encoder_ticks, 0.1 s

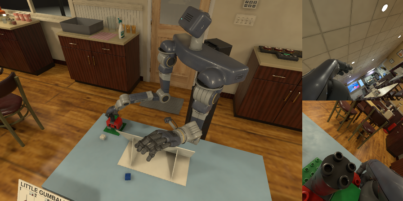R joints -3 5 2 89 -25 -67 43, 483 -263 24, -1 -1 -100, 78 -62 -1, 11, tips 18 28 106, 18 64 107, 7 45 63, -10 43 56, -22 42 51. L joints 24 6 17 130 43 -39 -31, 467 389 449, 89 24 -37, -36 -9 -93, 96, tips 15 12 123, 21 -106 124, 4 -106 125, -13 -107 122, -28 -104 102. Torso joints 590. Base. Camera 592 721 955, -32 -72 -61, -92 38 3
2011,2110,2074,3058,1763,1289,2542,11,18,28,106,18,64,107,7,45,63,-10,43,56,-22,42,51,2322,2122,2245,3532,2542,1601,1694,96,15,12,123,21,-106,124,4,-106,125,-13,-107,122,-28,-104,102,590,0,0,2048

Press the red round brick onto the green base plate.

2011,2113,2074,3072,1766,1274,2533,12,18,29,106,18,65,107,7,44,66,-10,42,58,-22,41,53,2321,2121,2245,3531,2542,1602,1693,96,15,12,123,21,-106,124,4,-106,125,-13,-107,122,-28,-104,102,590,0,0,2048
